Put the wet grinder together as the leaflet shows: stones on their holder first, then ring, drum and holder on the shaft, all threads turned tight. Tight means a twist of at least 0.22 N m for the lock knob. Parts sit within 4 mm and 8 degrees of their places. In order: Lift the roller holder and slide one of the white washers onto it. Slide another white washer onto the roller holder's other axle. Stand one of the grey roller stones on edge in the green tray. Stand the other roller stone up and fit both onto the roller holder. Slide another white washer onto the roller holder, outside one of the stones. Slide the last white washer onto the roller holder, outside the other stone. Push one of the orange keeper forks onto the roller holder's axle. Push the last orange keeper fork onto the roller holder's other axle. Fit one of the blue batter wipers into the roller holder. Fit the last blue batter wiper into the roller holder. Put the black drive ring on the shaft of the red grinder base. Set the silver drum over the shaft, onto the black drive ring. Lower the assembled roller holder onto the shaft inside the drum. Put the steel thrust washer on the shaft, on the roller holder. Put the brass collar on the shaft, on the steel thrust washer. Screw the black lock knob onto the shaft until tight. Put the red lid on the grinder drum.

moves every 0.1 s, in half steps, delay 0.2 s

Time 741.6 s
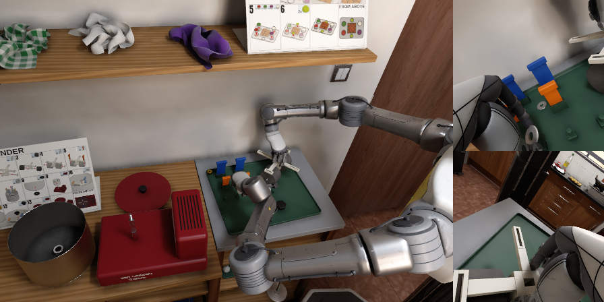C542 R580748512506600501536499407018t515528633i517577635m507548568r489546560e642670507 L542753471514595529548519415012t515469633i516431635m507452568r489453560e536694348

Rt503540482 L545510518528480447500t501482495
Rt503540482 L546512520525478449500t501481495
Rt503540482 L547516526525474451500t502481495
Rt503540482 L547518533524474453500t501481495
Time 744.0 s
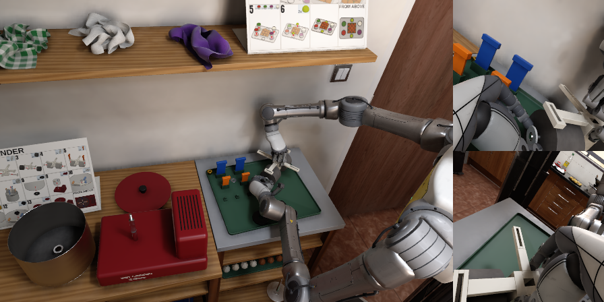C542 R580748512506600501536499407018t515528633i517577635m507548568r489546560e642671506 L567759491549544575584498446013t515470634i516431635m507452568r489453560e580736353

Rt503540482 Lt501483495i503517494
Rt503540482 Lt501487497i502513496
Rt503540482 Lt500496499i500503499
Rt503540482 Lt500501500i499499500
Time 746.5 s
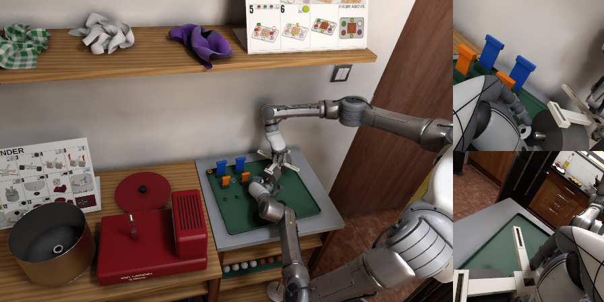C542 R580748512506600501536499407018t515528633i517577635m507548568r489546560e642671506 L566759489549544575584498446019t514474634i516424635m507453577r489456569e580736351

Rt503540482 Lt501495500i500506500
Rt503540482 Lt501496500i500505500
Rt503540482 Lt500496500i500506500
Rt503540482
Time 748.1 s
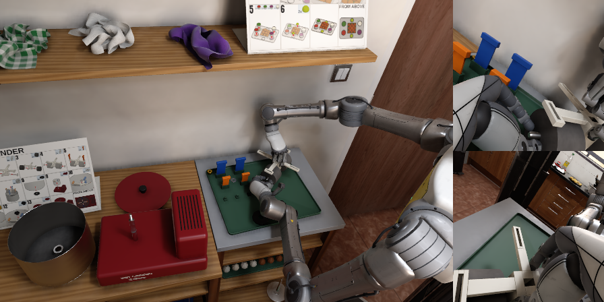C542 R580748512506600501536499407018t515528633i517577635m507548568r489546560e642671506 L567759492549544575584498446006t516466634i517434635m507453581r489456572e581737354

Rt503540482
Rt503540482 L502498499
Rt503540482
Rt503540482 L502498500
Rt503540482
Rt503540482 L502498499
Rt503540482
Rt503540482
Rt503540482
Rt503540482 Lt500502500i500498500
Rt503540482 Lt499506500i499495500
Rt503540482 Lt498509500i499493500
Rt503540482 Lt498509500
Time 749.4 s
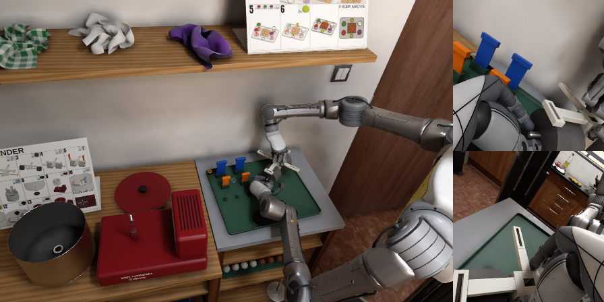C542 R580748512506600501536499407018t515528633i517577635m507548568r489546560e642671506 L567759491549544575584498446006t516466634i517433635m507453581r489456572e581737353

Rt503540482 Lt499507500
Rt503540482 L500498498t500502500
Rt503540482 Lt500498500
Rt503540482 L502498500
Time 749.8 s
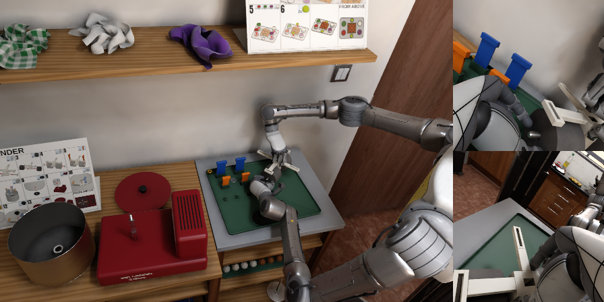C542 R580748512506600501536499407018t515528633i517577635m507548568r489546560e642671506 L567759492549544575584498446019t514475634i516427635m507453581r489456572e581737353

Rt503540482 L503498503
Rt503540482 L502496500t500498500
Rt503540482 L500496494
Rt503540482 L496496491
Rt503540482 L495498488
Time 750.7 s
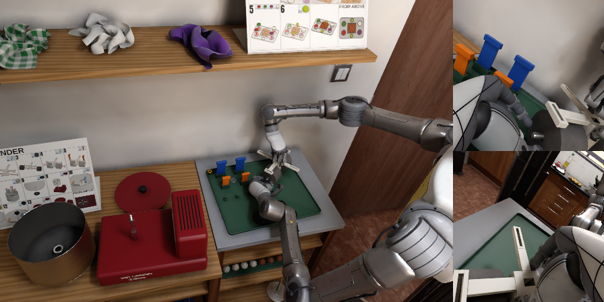C542 R580748512506600501536499407018t515528633i517577635m507548568r489546560e642671506 L566759490549544575584498446016t515472634i516427635m507453581r489456572e580736352

Rt503540482 Lt501496500i500503500
Rt503540482 Li500504500
Rt503540482 Lt501496500
Rt503540482 Lt500496500i500504500
Rt503540482 Lt500499500i500501500
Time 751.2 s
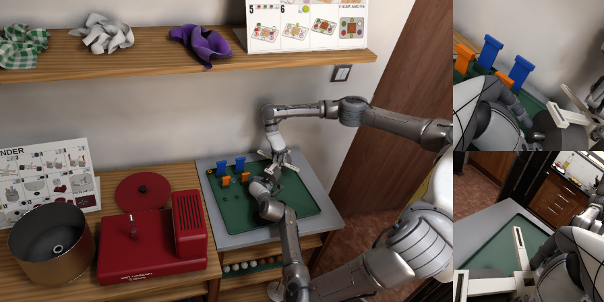C542 R580748512506600501536499407018t515528633i517577635m507548568r489546560e642671506 L566759490549544575584498446010t516468634i516430635m507453580r489456572e580736352

Rt503540482 Lt500494498i501507498m500500498r500500498
Rt503540482 Lt500499500i500501500m499500500r500500499
Rt503540482 Lt500498500i500502500
Rt503540482 Lt500492498i501507498m500500498r500500498
Rt503540482 Lt500502501i500498501m500500499r500500499
Rt503540482 L502498499t500501500i500499500m500500501r500500501
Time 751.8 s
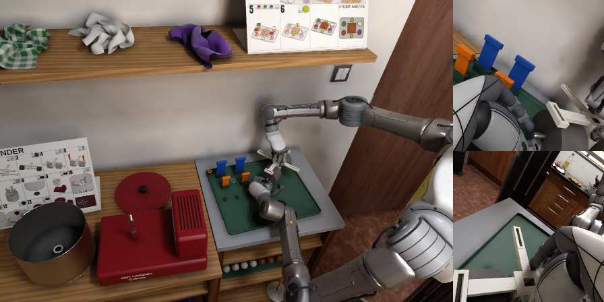C542 R580748512506600501536499407018t515528633i517577635m507548568r489546560e642671506 L566759490549544575584498446002t516463633i517435634m506453580r489456570e580736352

Rt503540482 L504498501t499506502i499495502m500500502
Rt503540482 L507498506t499502501
Rt503540482 L508498510
Rt503540482 L508498510
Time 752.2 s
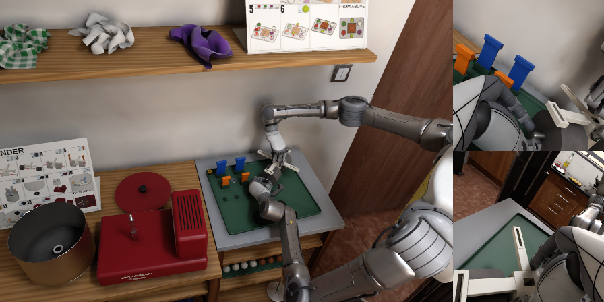C542 R580748512506600501536499407018t515528633i517577635m507548568r489546560e642671506 L567759491549544575584498446006t516466634i517433636m507453580r489456571e581737352

Rt503540482 L507498506i500501500
Rt503540482
Rt503541482
Rt503541482 Lt500499499
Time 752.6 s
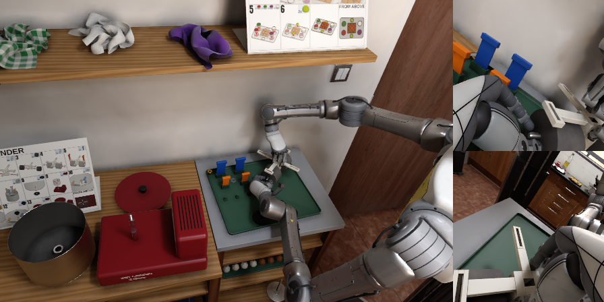C542 R580748512506600501536499407018t515528633i517577635m507548568r489546560e642671506 L567759492549544575584498446006t516466635i517433636m507453580r489456571e581737354

Rt503540482
Rt503540482
R503496497t503540482 L505498503
R504496499t503540482
R506496501t503541482
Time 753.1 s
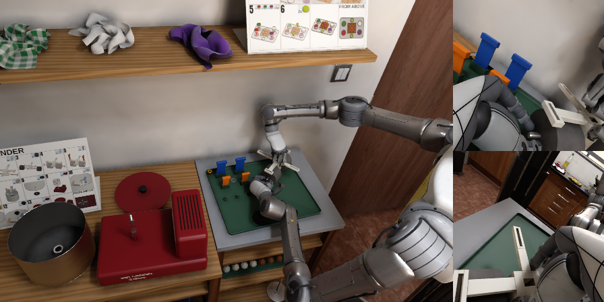C542 R580748512506600501536499407018t515528633i517577635m507548568r489546560e642671506 L567759492549544575584498446007t516466634i517433636m507453580r489456571e581737354

R506496501t503540482
R506496501t503540482 L499496496i499500499
Rt503540482 L493490486500502500500
R504492499t503540482 L487480480495508503500
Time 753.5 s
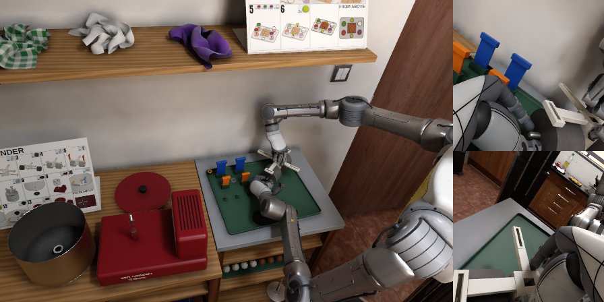C542 R581748513506600501536499407018t515528633i517577635m507548568r489546560e642671507 L567758491549544575584498446006t516465634i517434635m507453580r489456571e581737354

R505486497500498500500t503540482 L484466481490516508500t500502500i500497500
R510480492500492500500t503540482 L485450488483528516500t499506500i499494500
R518474486500482502500t503540482 L488436497478538521500t499509500i500491500
R526474480501472502500t503540482 L491432504475542527500t498510500i499490500
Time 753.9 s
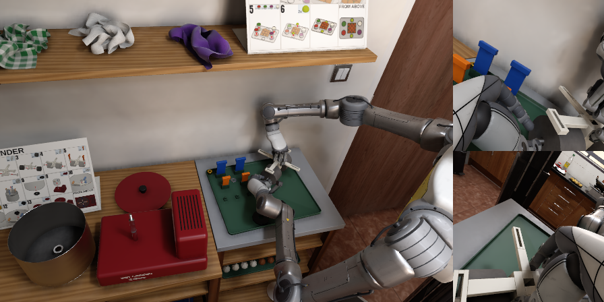C542 R582747513506600501539499408019t515528633i517577635m507548568r489546560e643670508 L564753489554552566578499437009t516467634i517432635m507453580r489456571e564727351

R533480477501466502500t503540482 L492436506474542528500
R527484482500470502500t503540482 L494446507476544531500e392314574
R517492490498482501500t503540482 L494456509479546532500e420314585
R508500494498492500500t503540482 L493472511483546533500e452332591
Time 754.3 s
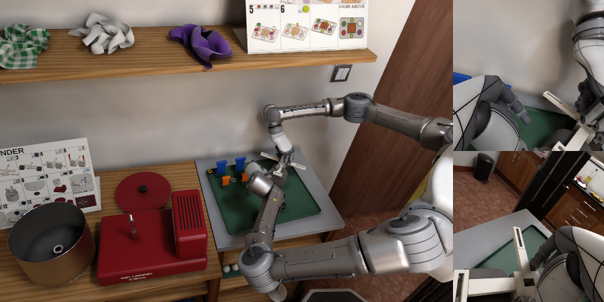C542 R587746509503600503559500419019t515528633i517577635m507548568r489546560e649669512 L563741490557575535552500414023t514477634i516422635m507453580r489456571e537694361

R505502497t503540482 L493484513485544533500e477346597
R503496497t503540482 L495496511488542532500e498362598
R503492497t503540482 L498504510492542531500e515380597
Rt503540482 L499514510495540530500e527410589
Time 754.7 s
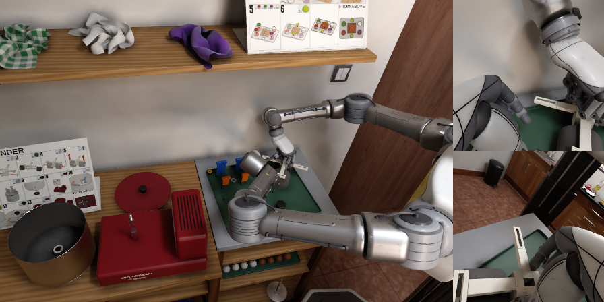C542 R588748509504600502561499421018t515528633i517577635m507548568r489546560e648670511 L561740492545589511522501402024t514477634i516422635m507453580r489456571e531663378

Rt503540482 L499520510497538528500
Rt503540482 L502528507499536527500
Rt503540482 L503532505502534525500
Rt503540482 L503538503502534525500
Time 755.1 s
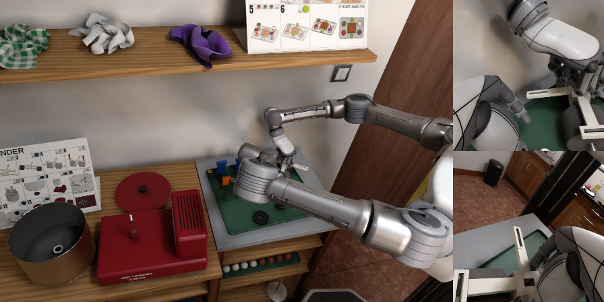C542 R588748509504600502561499421018t515528633i517577635m507548568r489546560e648670511 L559745494530595500497501400024t514477634i516422635m507453580r489456571e536650393

Rt503540482 L503544505504536524500
Rt503540482 L503548503508538525500
Rt503540482 L502550500510538525500
Rt503540482 L502540500509530521500
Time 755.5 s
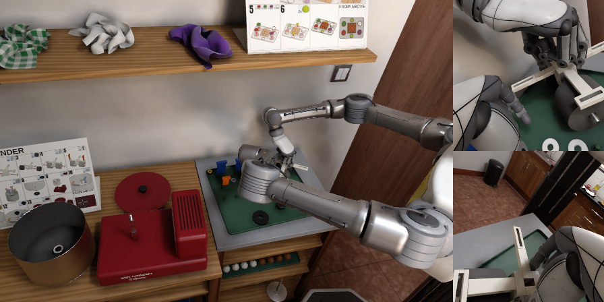C542 R588748509504600502561499421018t515528633i517577635m507548568r489546560e648670511 L558755495513599498470502405024t514477634i516422635m507453580r489456571e539660396

Rt503540482 L502526499507520514500
Rt502540482 L502510499504512507500
Rt502540482 L503502497
Rt502540482
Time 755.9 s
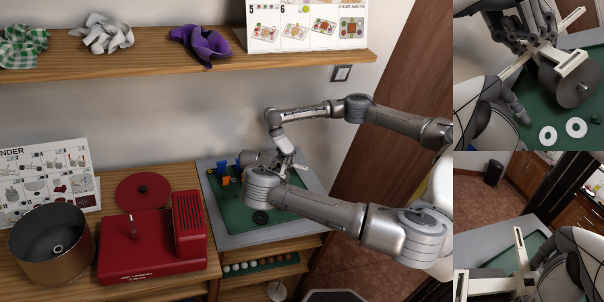C542 R588748509504600502561499421018t515528633i517577635m507548568r489546560e648670511 L558761496502600502454502411024t514477634i516422635m507453580r489456571e541667397

Rt502540482
Rt502540482
Rt502540482
Rt502540482
Rt502540482 L501496494
Rt502540482
Rt502540482
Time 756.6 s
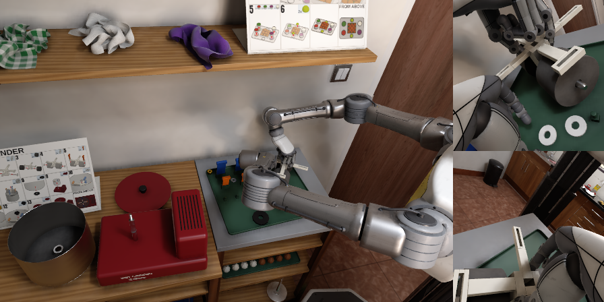C542 R588748509504600502561499421018t515528633i517577635m507548568r489546560e648670511 L558761496502600502454502411024t514477634i516422635m507453580r489456571e541667397

Rt502540482
Rt502540482
Rt502540482 Li500499501
Rt502540482 Lt499505501i500493502
Rt502540482 Lt497516502i500482502
Rt502540482 Lt496526500i500476500
Rt502540482 Lt496527498i501474497
Rt502540482
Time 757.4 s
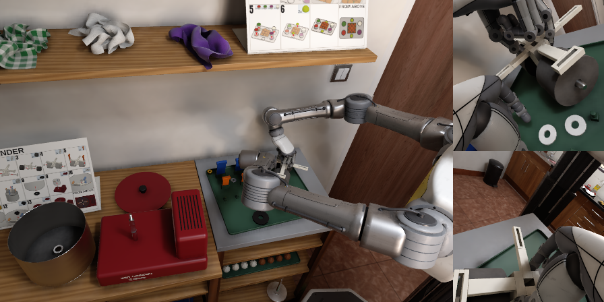C542 R588748509504600502561499421018t515528633i517577635m507548568r489546560e648670511 L558761496502600502454502411047t511492636i516404637m507453580r489456571e541667397

Rt502540482
Rt502540482
Rt502540482
Rt502540482 Lt500496500i499507501
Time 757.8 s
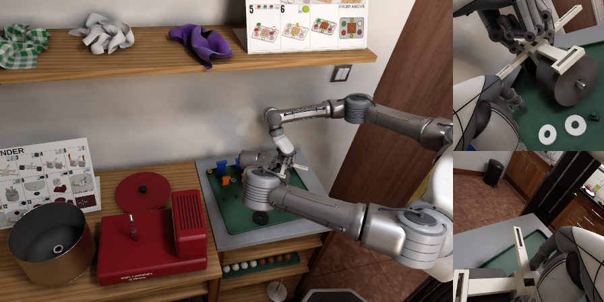C542 R588748509504600502561499421018t515528633i517577635m507548568r489546560e648670511 L558761496502600502454502411073t509510633i517388634m507453580r489456571e541667397

Rt502540482 Lt501492501i499510502
Rt502540482 Lt502490501i500512501
Rt502540482 Lt502490500i500511500
Rt502540482 Lt502490499i500510497
Rt502540482 Lt502490496i500510494
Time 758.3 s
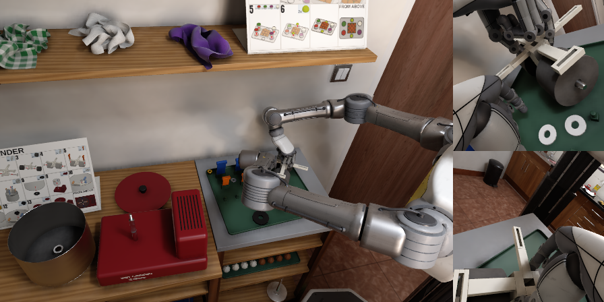C542 R588748509504600502561499421018t515528633i517577635m507548568r489546560e648670511 L558761496502600502454502411053t511497634i516403635m507453580r489456571e541667397

Rt502540482 Lt502490493i500510491
Rt502540482 Lt502490491i500510491
Rt502540482 Lt502490492i500509494
Rt502540482 Lt501496496i500504497
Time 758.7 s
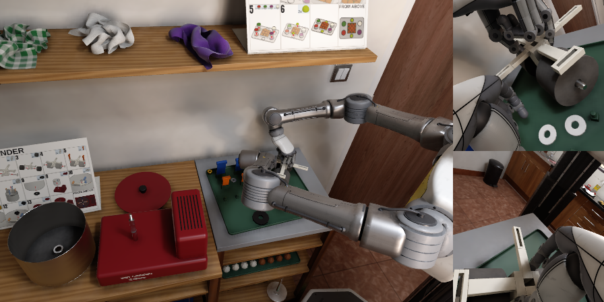C542 R588748509504600502561499421018t515528633i517577635m507548568r489546560e648670511 L558761496502600502454502411035t513486627i516416626m507453580r489456571e541667397

Rt502540482 Lt500499497i500503499
Rt502540482 Li500501500
Rt502540482 Lt500499499
Rt502540482 Lt500497500
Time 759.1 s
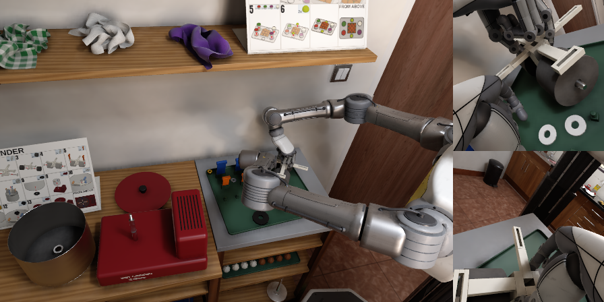C542 R588748509504600502561499421018t515528633i517577635m507548568r489546560e648670511 L558761496502600502454502411028t514482622i517421624m507453580r489456571e541667397

Rt502540482 Lt500499501i500501500
Rt502540482 Lt500496500i501505499m500500498r500500499
Rt502540482 Lt500499500i500500499m500499500r500500501
Rt502540482 Lt500498500i500501500m500499500r500500501
Rt502540482 Lt500499500i499497501m500500501r500500501
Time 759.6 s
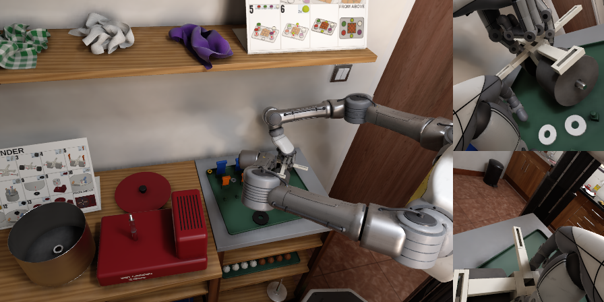C542 R588748509504600502561499420018t515528633i517577635m507548568r489546560e648670511 L558761496502600502454502411024t515478622i517423623m507453580r489456571e541667397

Rt502540482
Rt502540482 Li500499500
Rt502540482
Rt502540482
Rt502540482 L503498497500500502500
Rt502540482
Rt502540482
Rt502540482
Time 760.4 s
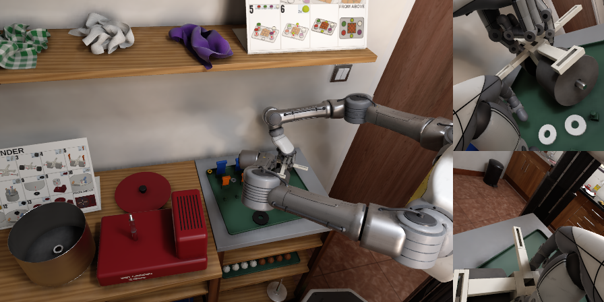C542 R588748509504600502561499421018t515528633i517577635m507548568r489546560e648670511 L558762496501600501454502411024t515478622i517422624m507453580r489456572e541667397

Rt502540482
Rt502540482 L503498497
Rt502540482 L503502497
Rt502540482
Rt502540482 L503502497
Rt502540482 L503502497
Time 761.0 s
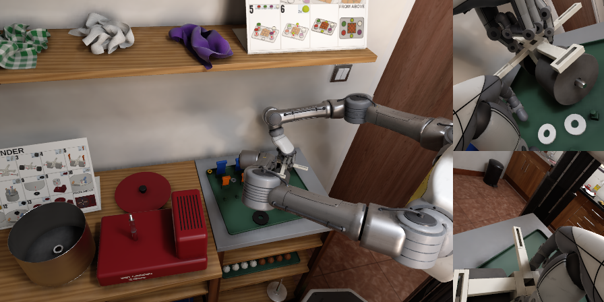C542 R588748509504600502561499420018t515528633i517577635m507548568r489546560e648670511 L558762496501600501454502411024t515478622i517422624m507453580r489456572e541667398

Rt502540482 L505504495
Rt502540482 L505502497e507504506
Rt502540482 L503502497
Rt502540482
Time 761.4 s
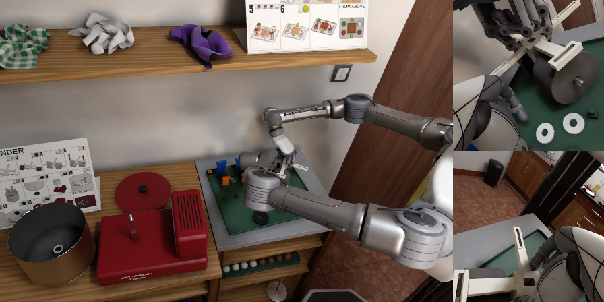C542 R588748509504600502561499420018t515528633i517577635m507548568r489546560e648670511 L558764496501600502454502411024t515478622i517422624m507453580r489456572e541668398

Rt502540482
Rt502540482
Rt502540482
Rt502540482
Rt502540482
Rt502540482 L505502495
Rt502540482 L510506492
Rt502540482 L515514489
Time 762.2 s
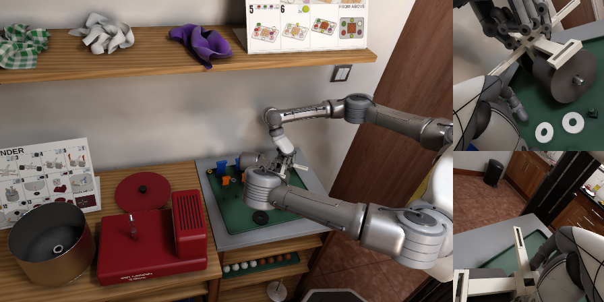C542 R588748509504600502561499420018t515528633i517577635m507548568r489546560e648670511 L558764496501600501454502411024t515478622i517422624m507453580r489456572e542668398

Rt502540482 L515516489502500500500
Rt502540482 L513514491
Rt502540482 L510508492
Rt502540482
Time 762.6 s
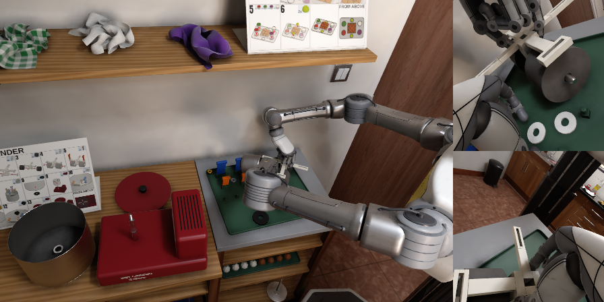C542 R588748509504600502561499420018t515528633i517577635m507548568r489546560e648670511 L560768495501600502454502411024t515478622i517422624m507453580r489456572e542670398

Rt502540482
Rt502540482
Rt502540482
Rt502540482
Rt502540482
Rt502540482 L503502495
Rt502540482
Rt502540482 Lt500498501i500502500
Rt502540482 Lt501495500i501505500
Rt502540482 L505502495
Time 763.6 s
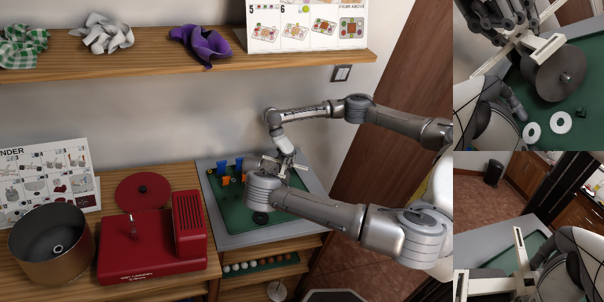C542 R588748509504600502561499420018t515528633i517577635m507548568r489546560e648670511 L561768494501600502454502411024t515477622i517422623m507453580r489456572e542670398

Rt502540483 Li501505500
Rt502540483 Lt500496500i500505500
Rt502540482 L503502495t500496501
Rt502540482 Lt500496501i500504501
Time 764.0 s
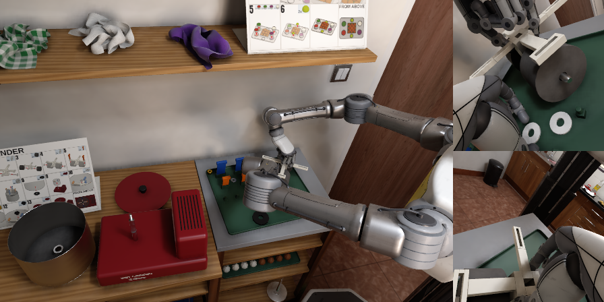C542 R588748509504600502561499420018t515528633i517577635m507548568r489546560e648670511 L561768495501600502454503411017t516473622i518427623m507453580r489456572e542670398

Rt502540482 Lt501496500i501505500
Rt501540482 Lt501495500i501505500
Rt501540482 L503504495500498502500t501495500i501506500
Rt501540482 Lt501495500
Rt501540482 Lt500499499i500502499
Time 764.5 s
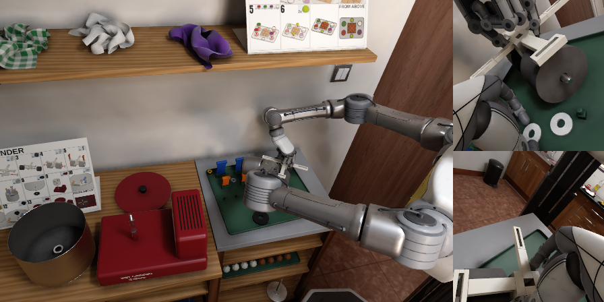C542 R588748509504600502561499420018t515528633i517577635m507548568r489546560e648670511 L561768495501600503454503411011t517468622i518430624m507453580r489456572e542670398

Rt501540482 Lt500496499i500504498m500500498r500500498
Rt501540482 L502504492t500496498i501505497m500500496r500500497
Rt501540482 L502502492t500496499r500500497
Rt501540482 Lt500496499i501505499m500500497r500500497
